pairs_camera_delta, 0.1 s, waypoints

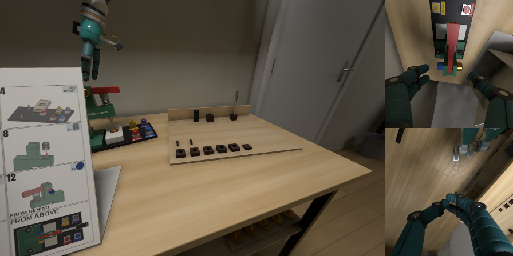R 352 -27 -98, 0 90 44, -80 -27 54, 0, tips 0 -7 145, 12 3 146, -12 3 146. L -335 -171 413, -30 92 26, 48 38 -79, 75, tips 0 47 145, 12 -45 147, -12 -46 147. Base. Head 37 26. Camera 269, 0 -90 -44

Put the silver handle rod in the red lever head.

R: position x=+0 y=+0 z=+0 rotation rx=-0.2 ry=+0.3 rz=-0.2 grip=+1 thumb thumb_x=+0 thumb_y=+1 thumb_z=+0 index index_x=+0 index_y=-1 index_z=-1 middle middle_x=+0 middle_y=-1 middle_z=-1 | L: position x=+0 y=+1 z=+0 rotation rx=-0.3 ry=+0.1 rz=-0.3 grip=+1 thumb thumb_x=+0 thumb_y=+0 thumb_z=+0 index index_x=+0 index_y=-1 index_z=+1 middle middle_x=+0 middle_y=+1 middle_z=+0 | base forward=+19 left=-14 turn_left=-0.1 | head pan=-0.4 tilt=-0.3
